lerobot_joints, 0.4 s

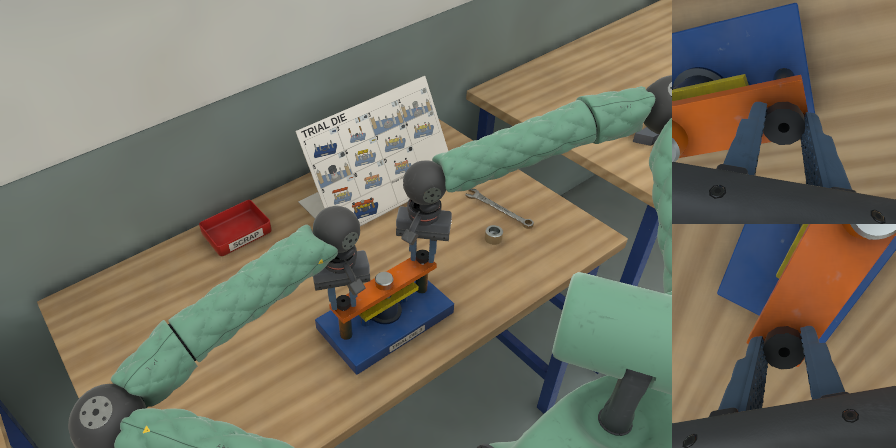R joints -59 146 71 119 111 -78 116, 623 -39 149, 0 -1 -100, 61 79 0, 29. L joints 97 52 -81 128 -78 98 -118, 586 174 149, 0 0 -100, 27 96 0, 29. Torso joints 498. Base. Camera -199 480 1147, 68 -27 -68, -42 -91 -7
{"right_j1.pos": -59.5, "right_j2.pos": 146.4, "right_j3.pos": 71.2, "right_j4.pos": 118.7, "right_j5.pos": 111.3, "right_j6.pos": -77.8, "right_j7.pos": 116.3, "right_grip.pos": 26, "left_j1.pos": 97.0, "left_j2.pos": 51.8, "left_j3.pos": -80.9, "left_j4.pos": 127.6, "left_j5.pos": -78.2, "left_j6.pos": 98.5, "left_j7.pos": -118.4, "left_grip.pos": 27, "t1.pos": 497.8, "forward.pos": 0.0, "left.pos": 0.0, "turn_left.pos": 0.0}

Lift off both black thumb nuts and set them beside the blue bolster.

{"right_j1.pos": -60.5, "right_j2.pos": 146.1, "right_j3.pos": 72.3, "right_j4.pos": 118.7, "right_j5.pos": 110.7, "right_j6.pos": -78.7, "right_j7.pos": 106.8, "right_grip.pos": 0, "left_j1.pos": 99.9, "left_j2.pos": 52.2, "left_j3.pos": -84.1, "left_j4.pos": 127.5, "left_j5.pos": -77.3, "left_j6.pos": 96.8, "left_j7.pos": -70.2, "left_grip.pos": 0, "t1.pos": 497.6, "forward.pos": 0.0, "left.pos": 0.0, "turn_left.pos": 0.0}
